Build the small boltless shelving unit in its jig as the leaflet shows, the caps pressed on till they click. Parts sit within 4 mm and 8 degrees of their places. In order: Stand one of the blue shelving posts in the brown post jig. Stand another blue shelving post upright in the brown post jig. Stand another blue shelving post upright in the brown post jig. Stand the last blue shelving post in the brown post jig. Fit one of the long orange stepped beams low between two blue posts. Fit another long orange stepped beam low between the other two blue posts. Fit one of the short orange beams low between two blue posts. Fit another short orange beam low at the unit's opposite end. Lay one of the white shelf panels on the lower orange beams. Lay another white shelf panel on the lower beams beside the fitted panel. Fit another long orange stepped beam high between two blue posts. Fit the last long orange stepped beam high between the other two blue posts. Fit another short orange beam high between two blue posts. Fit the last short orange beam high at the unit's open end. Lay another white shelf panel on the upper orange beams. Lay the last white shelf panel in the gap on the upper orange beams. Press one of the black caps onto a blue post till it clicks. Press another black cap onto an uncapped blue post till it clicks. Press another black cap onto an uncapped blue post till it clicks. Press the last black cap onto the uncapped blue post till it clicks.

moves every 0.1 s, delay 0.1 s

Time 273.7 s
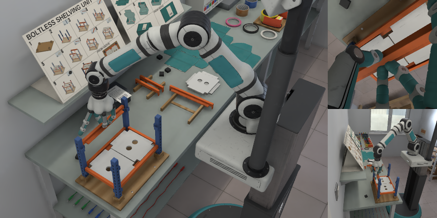C544 R443791533500600497582498443007t500487646i590471645m506509645r494509646l402468641e529673522

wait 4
Rt500528479m497479487r502477486
Rt500525481m494482488r505480487
Rt500512493m498492496r502491496l499500500
Rt500499500m501500500r499500500
hold
Rm501500500r499500500
Rt500500499m501501499r499500499l501500501
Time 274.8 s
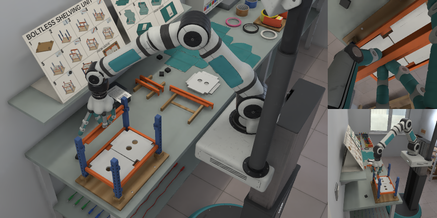C544 R444791533500600497582498443011t500485646i590471645m507510646r493510646l402468641e529673522

Rt500499499r499501499
Rt500496500i504499498m503504500r496505500l498499499
Rt500494500i513496492m504506501r494507501l492497494
Ri515495491m505506502l491497493
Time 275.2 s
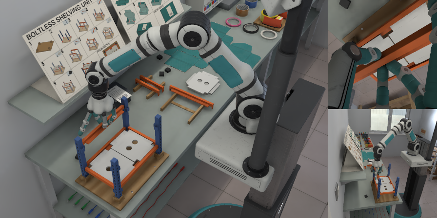C544 R443791533500600497582498443018t500481646i593470643m509513645r491514646l400468640e529673522

Rt500499501i514495490m504506502r497503501l493498495
R502498500i512496491m503505502l496499497
R502498501i509497493l496499497
R502494501m502503501l495498496
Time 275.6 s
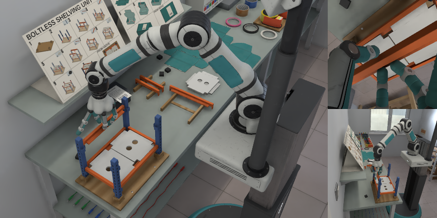C544 R444791533500600497582498443026t500480647i610464631m513518647r488517647l393465635e529673522

R502489501r501499500
R508481511501503500500i502500498m500499500l496499496
R518475525503507500500m498497500l497499497
R530473536503512500500
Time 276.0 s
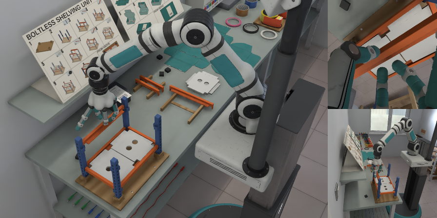C544 R447784538500600499579500439025t500480647i611464631m513518647r488516647l389464631e534669523

R540475541503516501500i503499497l498499498
R546481543502518501500
R548489543500518501500
R547502543499518501500
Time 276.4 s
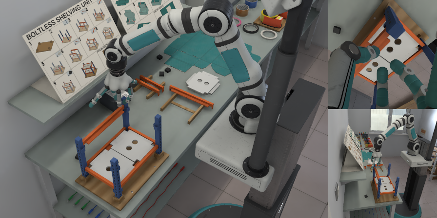C544 R465776556498600501561502421024t500480647i612464630m512516647r489516647l387463629e549661527

R546514543499519501500i502499498
R545524541499519501500
R543529540498519500500
R542532540498519500500i500500499
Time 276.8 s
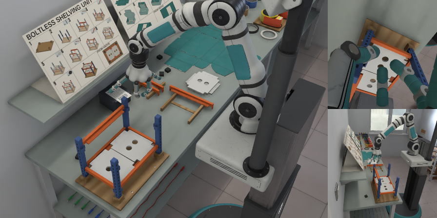C544 R481783572496600500540501408024t500480647i613463629m512516647r489516647l387463629e554660531

R541533540498519500500
R541533539498519500500
R541533539498518500500i503499497
R541533539498518500500i504499496
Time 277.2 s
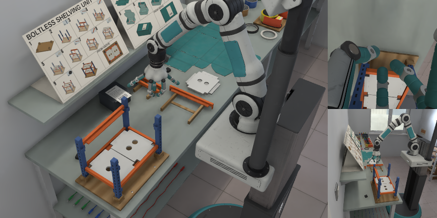C544 R500800591496600496509496401024t500480647i609465632m512516647r489516647l387463629e554664545

R541533539498519500500i504499496
R541533539498519499500i504499496
R541533538498518499500
R541533539498518499500
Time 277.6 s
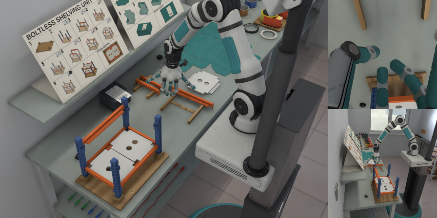C544 R517815608495600493482492402024t500480647i611464631m512516647r489516647l387463629e555672560

R540533539498519499500
R540533538498519499500
R540532537498518499500
R534527532498515499500
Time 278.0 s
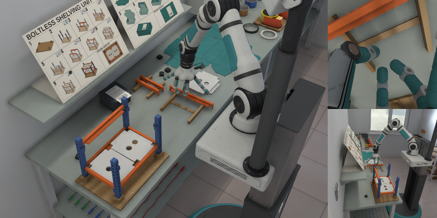C544 R534829625493599490455488411024t500480647i611464631m512516647r489516647l387463629e560683576

R526521524499512499500
R515512514500507499500
hold
hold
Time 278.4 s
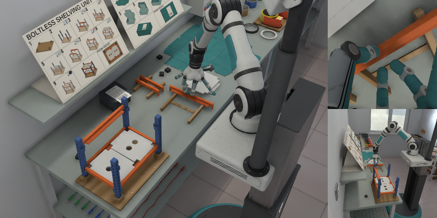C544 R541835632493599489445487417024t500480647i611464631m512516647r489516647l387463629e564690583

hold
hold
R501499499
R501501499
R500506499
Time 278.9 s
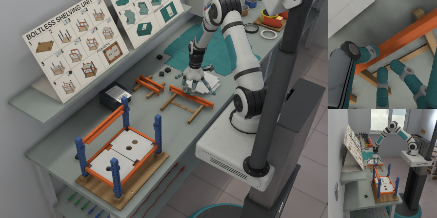C544 R541835632493599490445488417024t500480647i611464631m512516647r489516647l387463629e563689583

R500510499500501501500
R500510499
R501508499
R501505499
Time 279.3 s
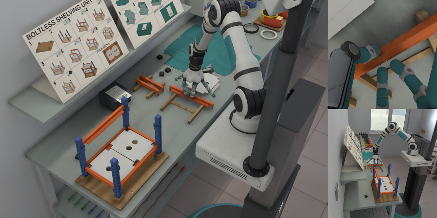C544 R541839632493599490445487418024t500480647i611464631m512516647r489516647l387463629e563693585

R500503499
R500501499
hold
Rt500502499i502499498m499499499
